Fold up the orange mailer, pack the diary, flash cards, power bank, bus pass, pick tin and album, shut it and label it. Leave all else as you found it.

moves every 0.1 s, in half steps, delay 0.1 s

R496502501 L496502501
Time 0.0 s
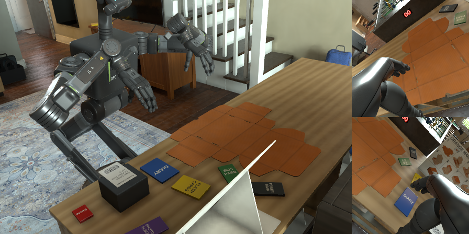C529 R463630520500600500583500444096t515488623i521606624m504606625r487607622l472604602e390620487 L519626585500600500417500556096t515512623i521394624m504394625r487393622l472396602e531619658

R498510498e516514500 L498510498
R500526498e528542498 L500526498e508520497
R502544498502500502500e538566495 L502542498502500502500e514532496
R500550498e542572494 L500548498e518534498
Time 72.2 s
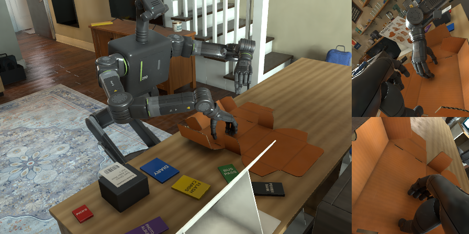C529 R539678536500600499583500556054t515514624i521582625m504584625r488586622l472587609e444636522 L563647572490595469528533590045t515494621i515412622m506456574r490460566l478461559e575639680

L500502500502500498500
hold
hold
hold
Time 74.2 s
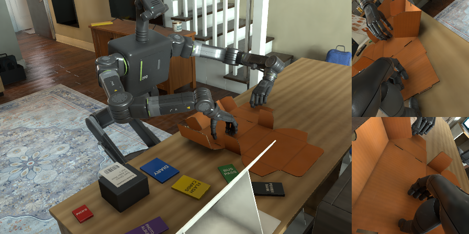C529 R539678536500600499583500556054t515514624i521582625m504584625r488586622l472587609e444636522 L591683600493599492567511574025t516481606i516425607m506456574r490460566l479461560e573646684

L489502489t500501501
L493502495496500503500
L496496497491500509500
L496488499482500517500t500499500
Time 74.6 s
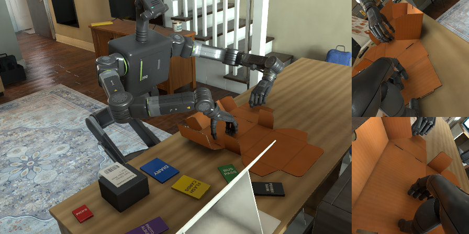C529 R539678536500600499583500556054t515514624i521582625m504584625r488586622l472587609e444636522 L589682599489599488566516573027t516483607i516425607m506456574r490460566l479461560e573647684

L498482498475500524500
L498480498473500524500t500498499
L496478497479500521500
L493474495484500514500t500497499
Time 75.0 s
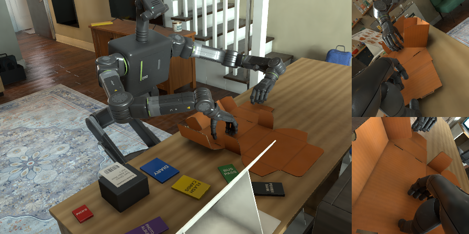C529 R539678536500600499583500556054t515513624i521582625m504583625r488586622l472587609e444636522 L589679599477594474563535570028t517483607i516425607m506456574r490460566l479461560e572650685

L491470491487500512500
L486470488491502509500t500496498
L484472486493502507500e504492497
L482472484493500507500
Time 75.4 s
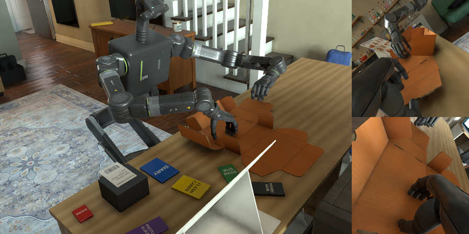C529 R539678536500600499583500556055t515513624i521582625m504583625r488586622l472587609e443636522 L588673598470589467560545566026t517482606i516425607m506456574r490460566l479461560e571651686

L486472486495500505500t499500500
L486474484497500504500t500501501
L481476480498500500500t500502501
L477478479502500498500
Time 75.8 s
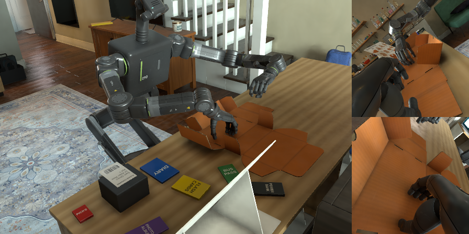C529 R539678536500600499583500556055t515513624i521583625m504584625r488586622l472587609e443636522 L585667594467587464559549565025t516481606i516425607m506456574r490460566l479461560e572650685

L477480477
L482486482
L503502504
L526518527498500502500
